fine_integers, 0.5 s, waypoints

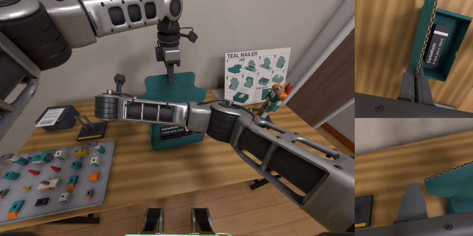R 493 206 925, 75 17 -64, 22 -98 0, 0. L 538 27 1020, 1 1 -100, -97 -23 -1, 2. Base. Head 0 48. Camera 118 0 1261, 67 0 -74, 0 -100 0
49272,20623,92479,-27446,-3030,-12860,0,53808,2708,101957,-24534,19484,-12,232,0,0,0,15,8385

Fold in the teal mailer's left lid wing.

47676,18465,92525,-27391,-3107,-12850,0,53820,2711,101558,-24544,19495,10,0,11,-3,-1,12,8381
